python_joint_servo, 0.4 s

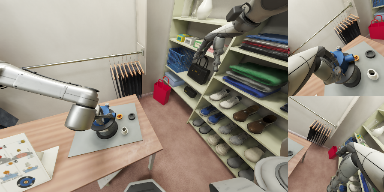R joints 64 84 -17 113 -94 100 -138, 499 -324 527, 0 0 -100, 100 0 0, 104, tips 9 -10 133, 25 112 135, 7 113 135, -11 113 131. L joints 98 60 -103 138 -132 83 -58, 475 187 231, 7 2 -100, -97 -25 -8, 25, tips 15 -31 133, 25 -73 135, 7 -72 134, -11 -47 60. Torso joints 765. Base. Camera 137 -13 700, 73 -10 -68, -13 -99 0
right.servo_j([1.113, 1.471, -0.299, 1.964, -1.636, 1.744, -2.409])
right.gripper.move(0.104)
right.move_thumb(0.009, -0.010, 0.133)
right.move_index(0.025, 0.112, 0.135)
right.move_middle(0.007, 0.113, 0.135)
right.move_ring(-0.011, 0.113, 0.131)
left.servo_j([1.714, 1.042, -1.791, 2.407, -2.300, 1.441, -1.019])
left.gripper.move(0.025)
left.move_thumb(0.015, -0.031, 0.133)
left.move_index(0.025, -0.073, 0.135)
left.move_middle(0.007, -0.072, 0.134)
left.move_ring(-0.011, -0.047, 0.060)
torso.move(0.765)
base.move(0.000, 0.000, 0.000)

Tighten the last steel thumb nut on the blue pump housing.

right.servo_j([1.112, 1.474, -0.295, 1.963, -1.632, 1.743, -2.410])
left.servo_j([1.689, 0.818, -1.743, 2.133, -1.854, 1.771, -0.327])
left.gripper.move(0.027)
left.move_thumb(0.015, -0.029, 0.133)
left.move_middle(0.007, -0.074, 0.135)
left.move_ring(-0.011, -0.045, 0.067)
torso.move(0.764)
